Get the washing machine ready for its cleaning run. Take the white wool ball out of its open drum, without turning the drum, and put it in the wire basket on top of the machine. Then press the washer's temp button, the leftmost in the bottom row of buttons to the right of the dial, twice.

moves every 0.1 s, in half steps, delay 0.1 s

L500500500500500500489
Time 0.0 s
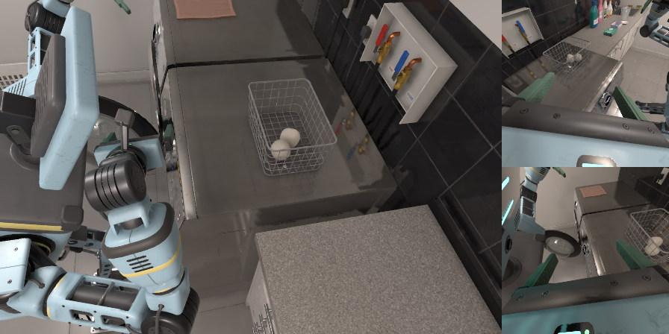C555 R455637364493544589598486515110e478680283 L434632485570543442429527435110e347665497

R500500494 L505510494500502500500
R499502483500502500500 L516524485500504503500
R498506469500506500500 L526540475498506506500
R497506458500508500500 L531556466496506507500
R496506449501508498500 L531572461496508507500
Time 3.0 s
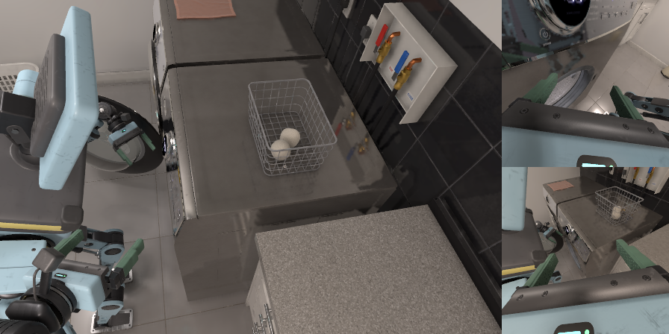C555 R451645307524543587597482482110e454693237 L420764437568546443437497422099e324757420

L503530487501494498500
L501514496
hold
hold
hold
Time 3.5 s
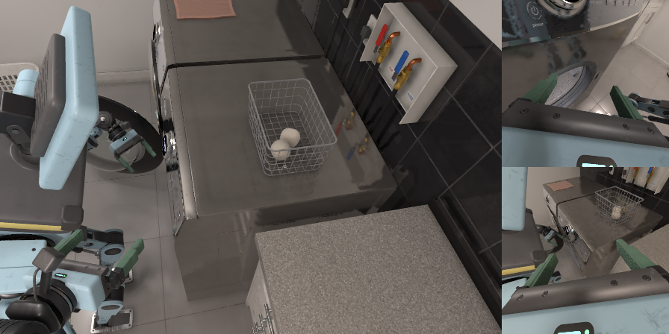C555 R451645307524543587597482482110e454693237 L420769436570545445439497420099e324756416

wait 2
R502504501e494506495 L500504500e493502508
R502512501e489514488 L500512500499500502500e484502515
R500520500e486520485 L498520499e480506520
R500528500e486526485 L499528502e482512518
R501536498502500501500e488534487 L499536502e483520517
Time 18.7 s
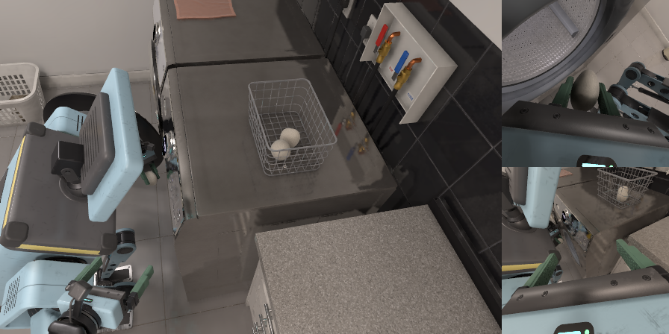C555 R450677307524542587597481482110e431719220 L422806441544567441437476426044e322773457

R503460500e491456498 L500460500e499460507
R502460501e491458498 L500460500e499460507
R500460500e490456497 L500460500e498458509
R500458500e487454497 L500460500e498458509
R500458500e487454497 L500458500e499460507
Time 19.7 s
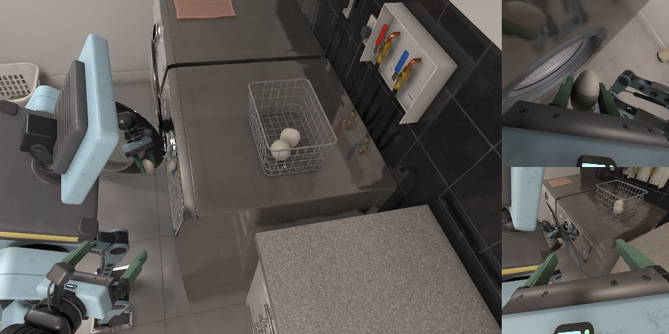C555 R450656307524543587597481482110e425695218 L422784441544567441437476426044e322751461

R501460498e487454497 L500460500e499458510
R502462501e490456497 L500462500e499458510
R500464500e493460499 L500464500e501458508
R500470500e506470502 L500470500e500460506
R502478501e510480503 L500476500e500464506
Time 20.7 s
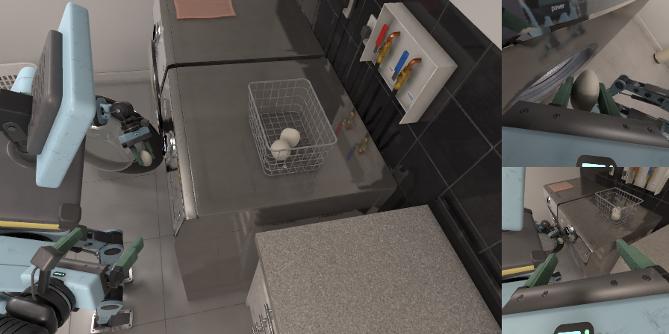C555 R451643307524543587597482482110e424683218 L422772441544567440437475426044e321736464

hold
L497478497500506500500
L495452496498512499500
L494430495497518497500
L498418493496520499500
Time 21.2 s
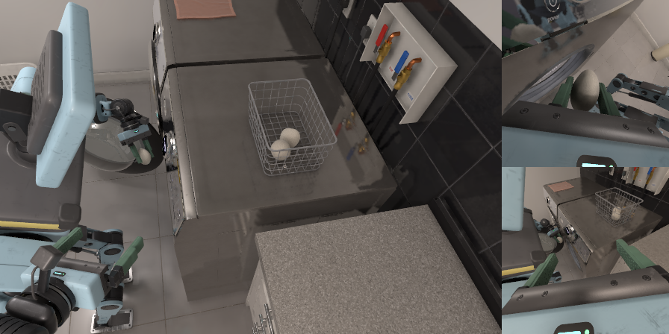C555 R451643307524543587597482482110e423683217 L421765440540567437433475430044e322733468

L507402492494520498500
L515392492493520496500
L522390490491518495500
L530392489491516492500
L538394490491512492500
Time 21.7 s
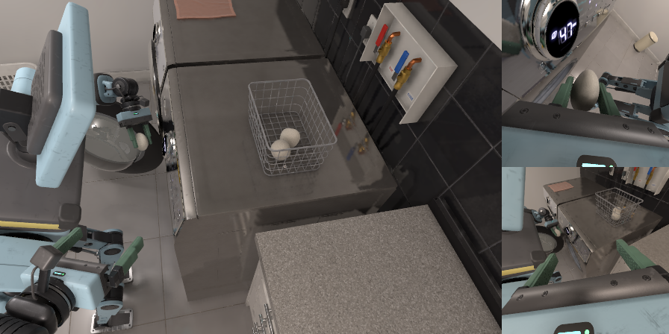C555 R451643307524543587597482482110e423682217 L424739438530562427421474445044e335726483

L542396491491508492500
L549398492491504492500
L555402492492502491500
L562404492492500491500
L562410492494500492500
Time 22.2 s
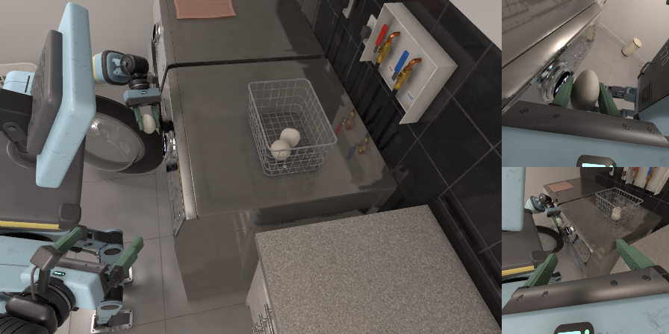C555 R451643307524543587597482482110e423682217 L436712435530555422416476452044e353710497

L554432496495498493500
L541454498498496493500
L533466499497494495500e527480505
R500500500 L530466499498496496500e536518502
L535464499498496496500e556540496
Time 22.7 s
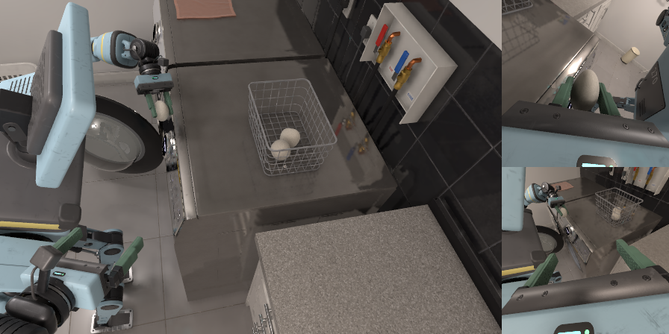C555 R451643307524543587597482482110e423682217 L448697434534551421416479450044e362697501

L551454499498494496500e583550489
L566442496500490494500e600538485
L579436497502486494500e607514483
L588434499502484494500e603492481
L594438501504482495500
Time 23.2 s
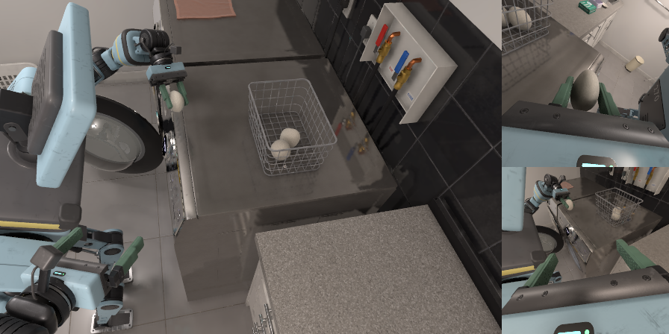C555 R451643307524543587597482482110e423682217 L465683434543549424420482443044e388703497

L598444505505478497500
L601452508507476498500
L604458510510472501500
L607466513512470505500
L609474514513468506500
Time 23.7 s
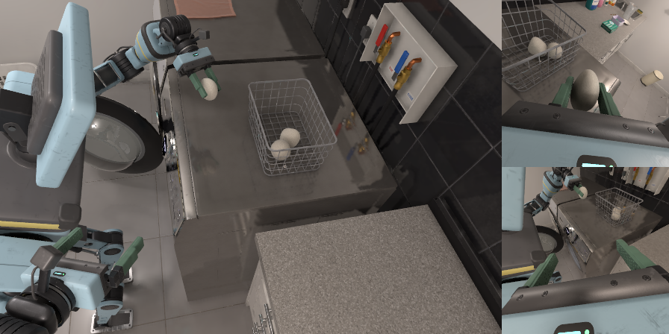C555 R451643307524543587597482482110e423683218 L492670436557554438433487427044e412693489

L606484517513468509500
L601494518514466512500
L594502520513466516500
L587508522513468519500
L577512521511472518500
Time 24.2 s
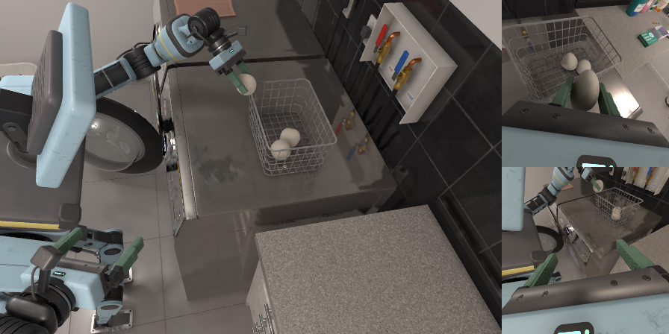C555 R451643307524543587597482482110e423683218 L519667440564567463459490409044e429678475

L562516519507474516500
L547516516507478514500
L535514511504484511500
L522508508502492507500
L509504505
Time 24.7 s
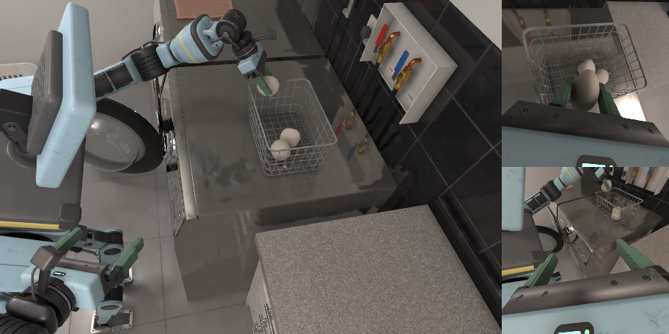C555 R451643307524543587597482482110e424683218 L533670443560578480478491403044e437670463

hold
hold
L506508502499492502500
L513514503499484502500
L519522506496476502500
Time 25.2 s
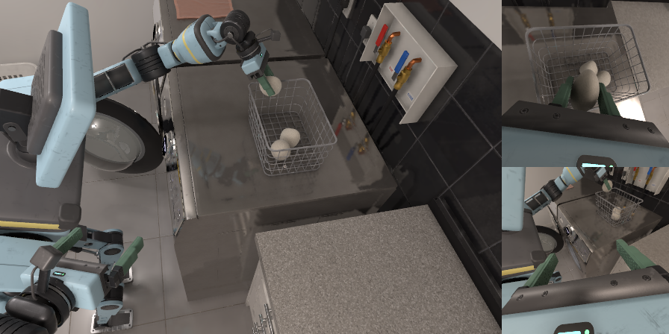C555 R451643307524543587597482482110e424683218 L534671444560578482482491402044e437670463

L523526510495472503500
L528532511495468503500
L529534509495466503500
L528538511495464503500
L529540512495464503500
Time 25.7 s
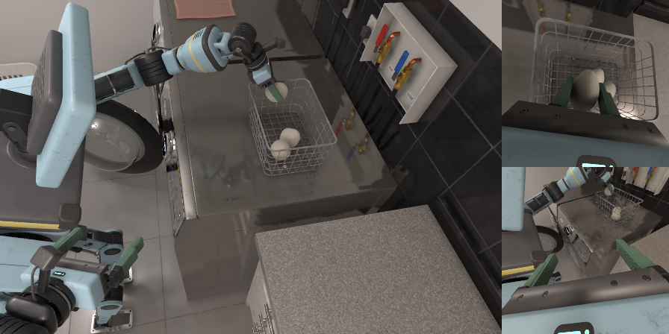C555 R451643307524543587597482482110e423683218 L541679447561579495510486402044e440672458

L529544512496464502500
L529546512494464500500
L529552512494464500500
L529556512494464500500
L528564511494466500500
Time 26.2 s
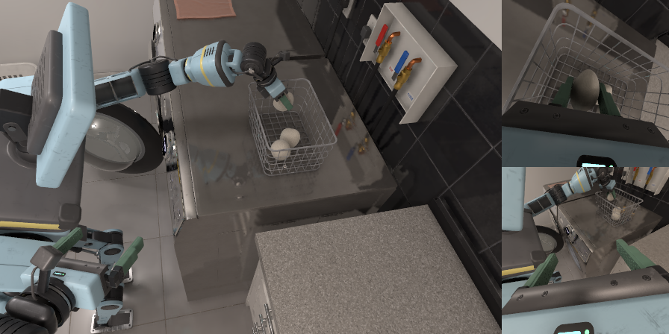C555 R451643307524543587597482482110e423683218 L549692450558581511543481411044e445674448

L525570511494470500500
L518568510496478502500
L512556508499486502500
L506540505500492500500
L503526503
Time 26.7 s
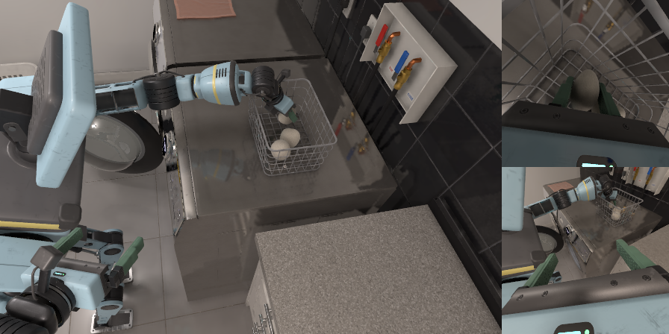C555 R451643307524543587597482482110e423683218 L554709452554582520561479423044e448677437

L502514501
hold
hold
hold
L500498500500500500540
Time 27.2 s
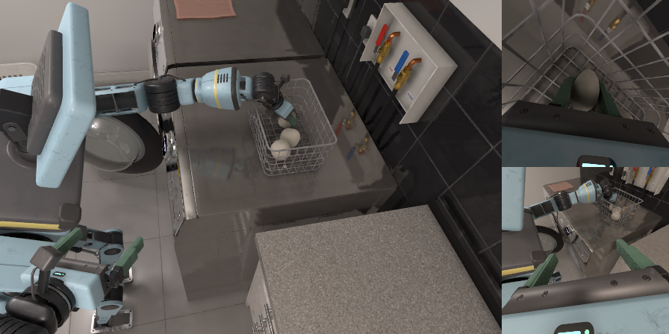C555 R451643307524543587597482482110e424683218 L554712452554582520561479424044e448678437

hold
hold
hold
hold
hold
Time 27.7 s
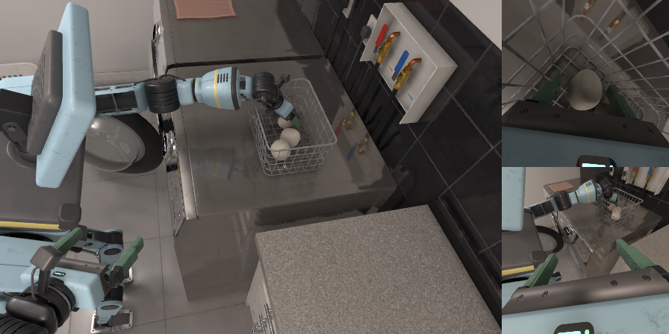C555 R451643307524543587597482482110e424683218 L554711453554582520561478424084e449678437

L500498500
L497484500499502502500
L493466499499506502500
L484448497500508503500
L477438496502510504500
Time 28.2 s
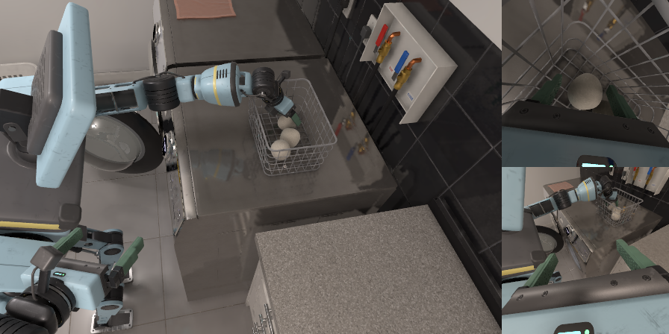C555 R451643307524543587597482482110e424683218 L553705452554583518559479422084e448675439

L468434491504512501500
L462440489504512498500
L461454490505510497500
L464468490505508497500
L477486493
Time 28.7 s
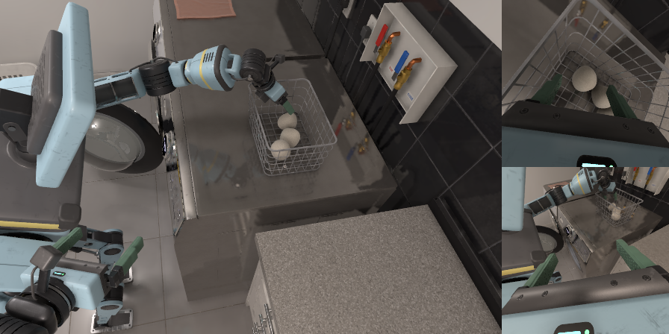C555 R451643307524543587597482482110e424683218 L543691450556581517550482415084e442675455

hold
hold
L501500498
hold
hold
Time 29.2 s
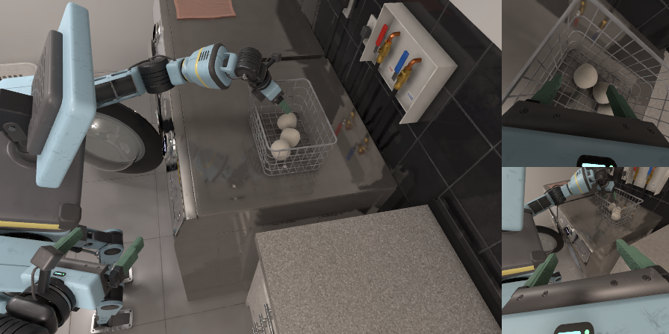C555 R451643307524543587597482482110e424683218 L542690449556581517550482415084e442675456

L501498498
hold
hold
hold
R500496500 L499496502
R498486499e494486498 L499482502501500498500e498488499
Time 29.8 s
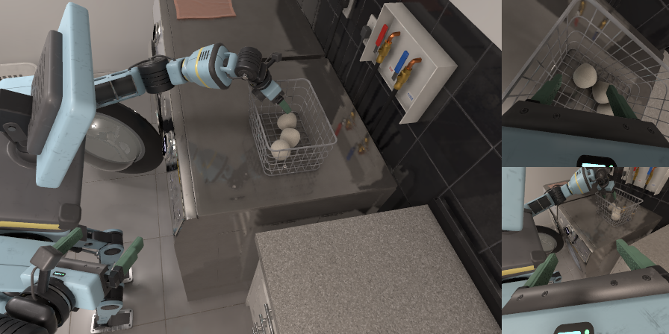C555 R451643307524543587597482482110e423682217 L542690449556581517550482415084e442675456

R496470499501500498500e493472499 L497464500e497468495
R496456499e491458498 L498448499e492446491
R497446500e478440495 L498440499e492434488
R497444500e461428490 L498440499500500500500e493438486
R496452499500500497500e470442492 L498450499501500498500e492448488
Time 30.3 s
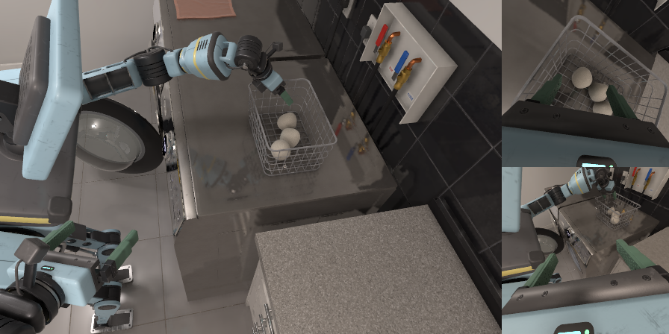C555 R450632307525543587597481482110e417668216 L542677449557580517550483415084e440661453

R497462500e487458497 L498460499e492454488
R500464500e489460498 L502464501e492454485
R501464498e489460498 L502464501e490452484
R498464499e483458496 L497464500e490454481
R499466502e480456496 L498466499e491454477
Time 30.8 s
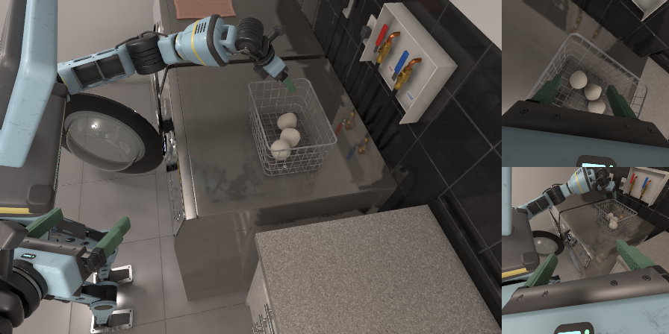C555 R449621306525542587596480482110e413657215 L542666449558580517550483415084e438648449

R502466501e467444493 L500468500e490448468
R504468501e460438492 L502476501e489446454
R510480503499500504500e471448494 L503488500499500502500e492444427
R510494503e481466497 L503510500499500504500e500464429
R510504501500500503500e489484498 L503518500e504490461
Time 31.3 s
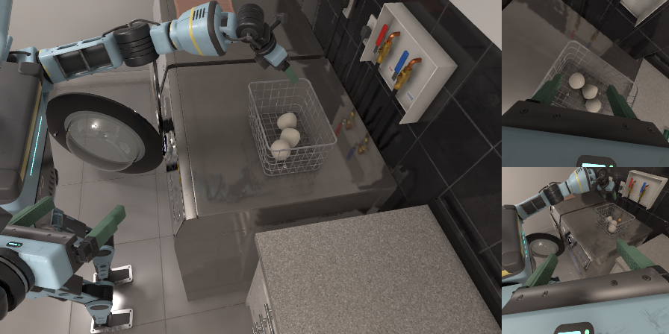C555 R450613307524542587597481482110e405644213 L542659449558580517550482415084e436634434

Re497498500 L503518503
Re497498500
R494496500e500498500
Re500498500
Re500498500
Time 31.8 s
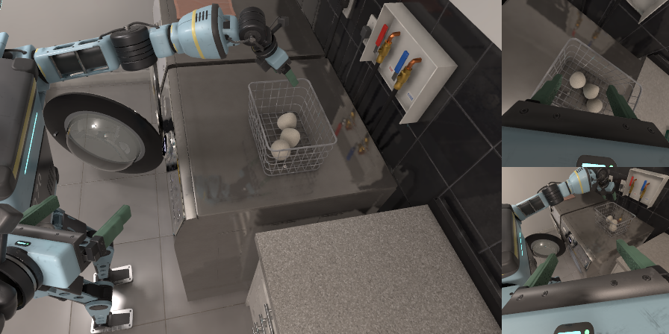C555 R451614307524543587597482482110e405643213 L542661449556581517550483415084e437635433

L502502501500500500460
L495502496500500500460
L484506491502500501460
L476510488504498501460
R500500500 L469516484506498502460
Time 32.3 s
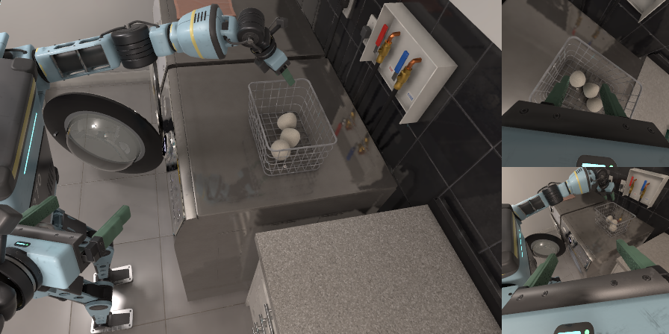C555 R451614307524543587597482482110e405644213 L540663448556581518550484415044e435639443

L456520475506498505464
L444528467506498505500
L427534459506500505500
L414540456506500505500
L408540453505500507500
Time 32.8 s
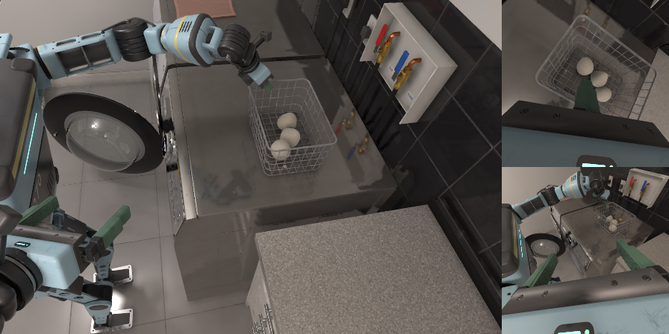C555 R451614307524543587597482482110e406645213 L525670440552582524552492415000e428646459

L407542452505500507500
L407542452503500505500
L408544453503500505500
L410544454500502506500
L410546454
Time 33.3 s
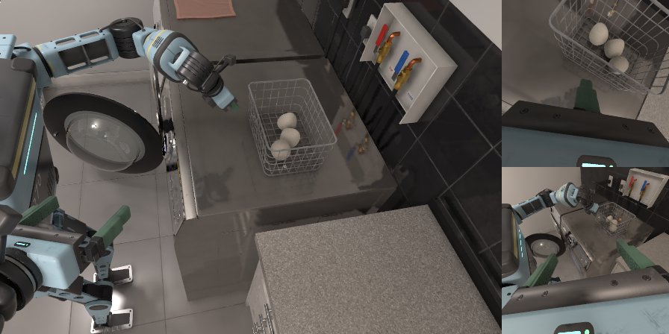C555 R451614307524543587597482482110e406645213 L500682427549583527552497415000e422653469

L409548456499502504500
L410552457
L413556457499502504500e492526506
L415558458e496512505
L418562461499502502500e499508502
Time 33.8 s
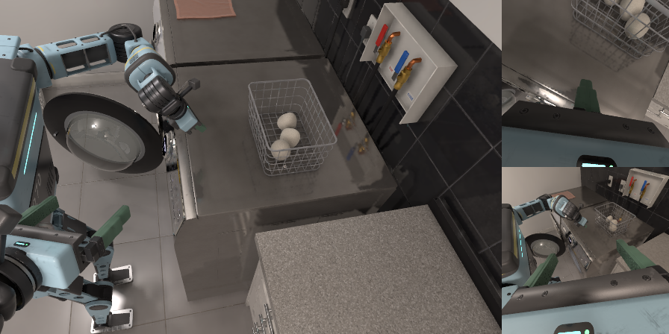C555 R451614307524543587597482482110e406645213 L476696416547584526551498414000e419660472

L419568462499504502500e500522497
L423574463e502524491
Re496496499 L428578467500502503500e506522487
L437584472500502503500e506536484
L441592473e510540479
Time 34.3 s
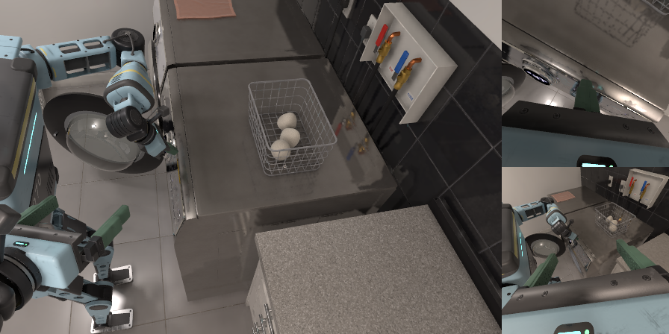C555 R451614307524543587597482482110e405644213 L455715407547585525549498413000e419667469

L450596478500502500500e511536475
L462592483501502498500e505540475
L472584489503502500500e500546479
L482570493503500500500e497542482
L490554497503500500500
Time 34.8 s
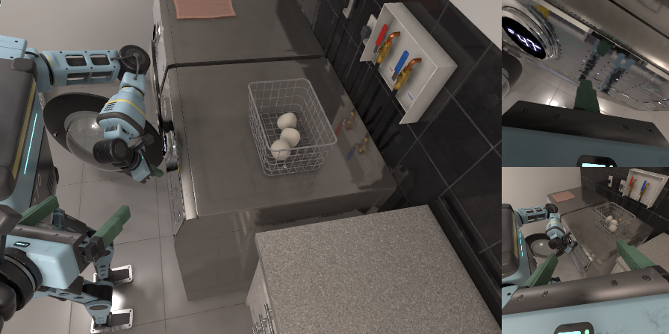C555 R451614307524543587597482482110e405644213 L444739402548584525548499412000e420678463

L494536498
L497518497
L500506500
hold
hold
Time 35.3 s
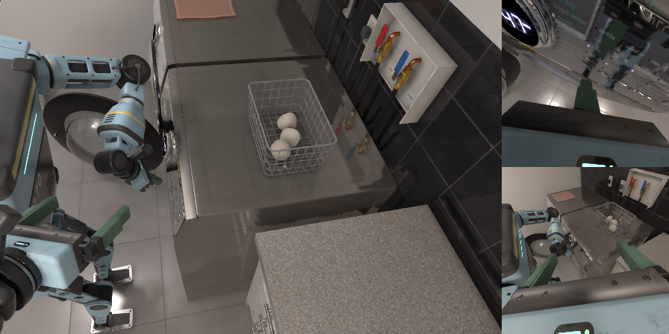C555 R451614307524543587597482482110e405644213 L443746402548584526548500412000e420681462

hold
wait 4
L507504516
L515508531
L522508527
L524506512
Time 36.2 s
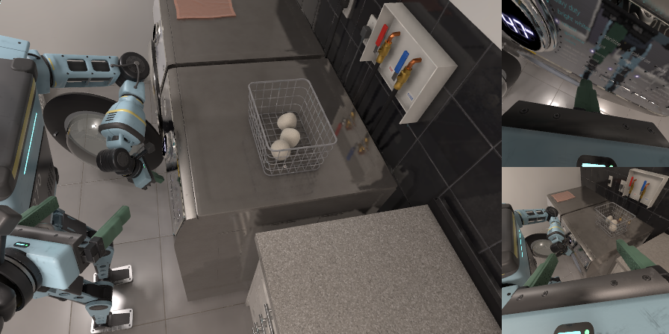C555 R451614307524543587597482482110e405644213 L445747406547584526548500412000e418680466

L522506505
L516506503
L509504502
hold
L496498499
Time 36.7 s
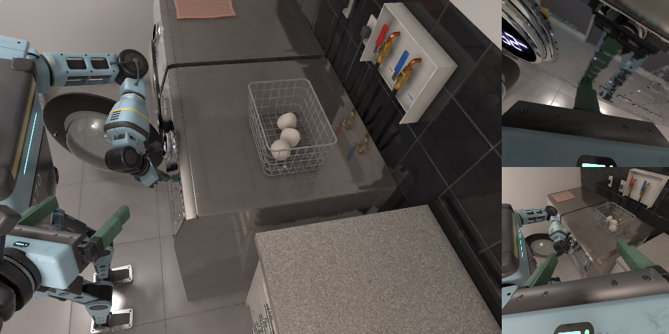C555 R451614307524543587597482482110e405644213 L449748407547584526548500412000e418679466

L485496495
L487496497
Le504494498
L509502502
L520506504
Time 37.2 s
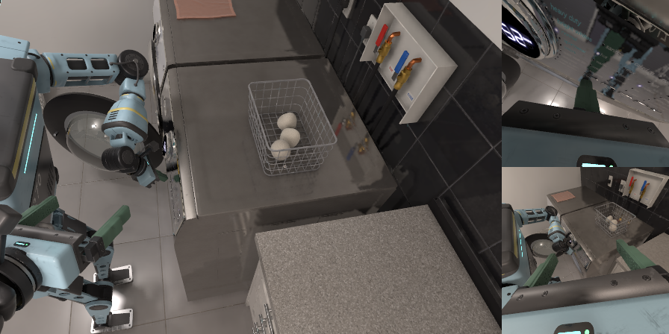C555 R451614307524543587597482482110e405644213 L447747406548584526548500412000e418679466

L516506503
L504502501
L491498498
L478494495
L471492494
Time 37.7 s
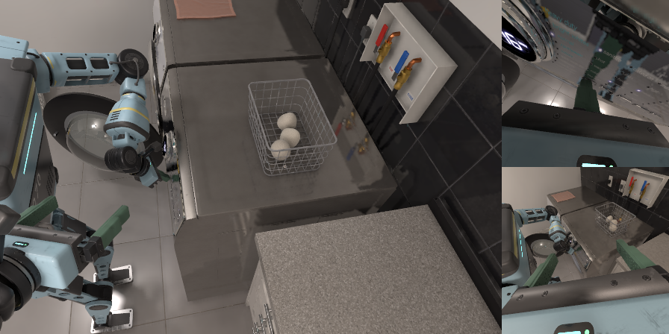C555 R451614307524543587597482482110e405644213 L448748406548584526548500412000e418679466

L474490493
L484494497
hold
hold
hold
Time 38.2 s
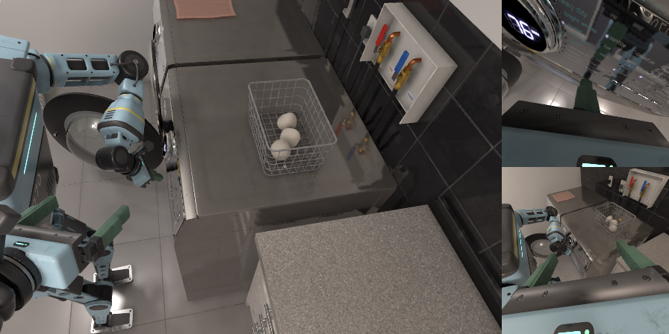C555 R451614307524543587597482482110e405644213 L443746405548584526548500412000e418680466

L494484498500498500540
L488466495499498504540e510480498
L482452490498498506540e522456493
L479444490498496509540e525448492
L479444490498496509540e523448491
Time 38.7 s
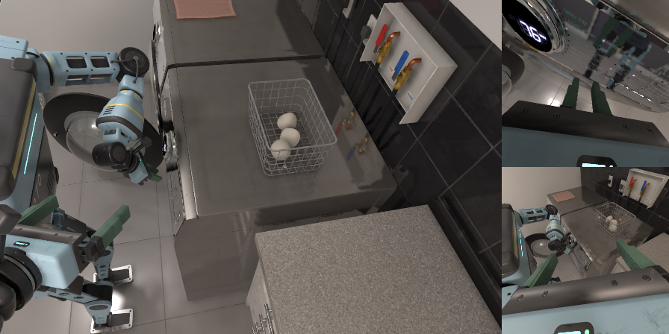C555 R451614307524543587597482482110e405644213 L441738404545586526549500413038e421673465

L481450492498496506540e521450491
L485460493499498504540e514462493
L488472495499498504536
L496486499
hold
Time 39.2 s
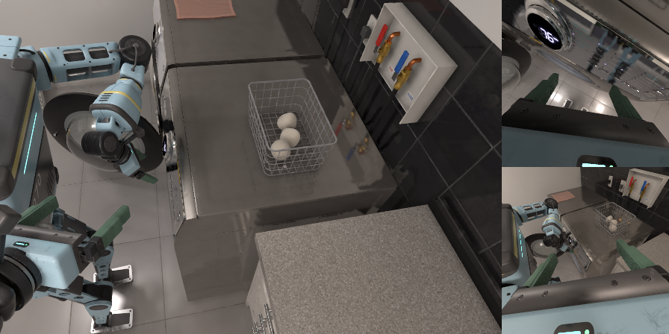C555 R451614307524543587597482482110e405644213 L436728402540588525551502414109e424665464

L500500500
hold
hold
hold
hold
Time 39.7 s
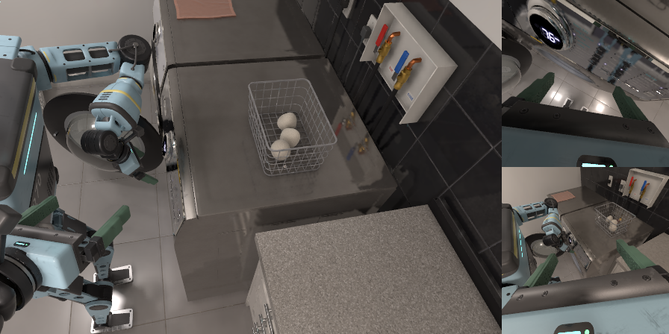C555 R451614307524543587597482482110e405644213 L436727402540588526552502414110e424665464

hold
hold
hold
hold
hold
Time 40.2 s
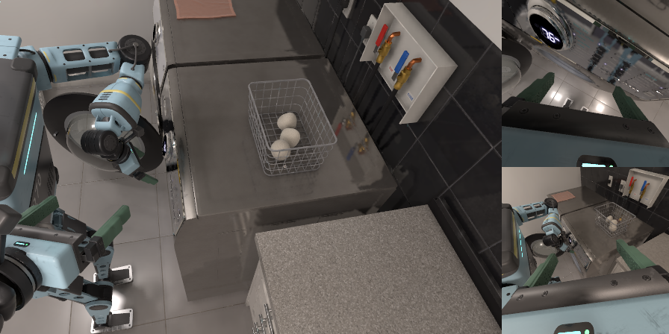C555 R451614307524543587597482482110e405644213 L436727402540588525552502414110e424665463

done
